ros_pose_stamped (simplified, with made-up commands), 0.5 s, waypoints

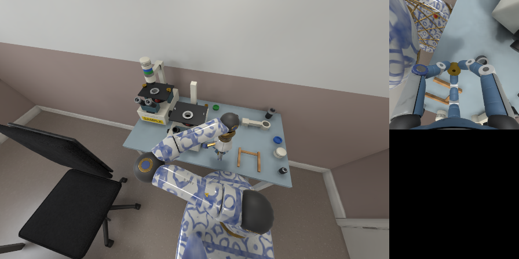R 315 86 72, -8 -2 -100, 100 -6 -7, 20, tips 0 -17 145, 15 9 145, -17 10 146. Base. Camera 10 165 717, 55 11 -83, 19 -98 0
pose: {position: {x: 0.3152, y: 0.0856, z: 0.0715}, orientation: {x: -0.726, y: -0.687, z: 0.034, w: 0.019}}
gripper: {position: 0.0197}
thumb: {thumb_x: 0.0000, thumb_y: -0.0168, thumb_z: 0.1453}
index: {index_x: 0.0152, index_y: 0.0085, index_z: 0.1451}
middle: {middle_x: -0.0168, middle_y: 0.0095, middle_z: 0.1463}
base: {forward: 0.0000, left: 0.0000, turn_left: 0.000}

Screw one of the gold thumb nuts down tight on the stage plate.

pose: {position: {x: 0.3269, y: 0.1047, z: 0.1741}, orientation: {x: -0.697, y: -0.716, z: 0.035, w: 0.018}}
gripper: {position: 0.0048}
thumb: {thumb_x: 0.0000, thumb_y: 0.0060, thumb_z: 0.1325}
index: {index_x: -0.0121, index_y: -0.0066, index_z: 0.1258}
middle: {middle_x: 0.0134, middle_y: -0.0076, middle_z: 0.1241}
base: {forward: 0.0001, left: 0.0000, turn_left: 0.000}
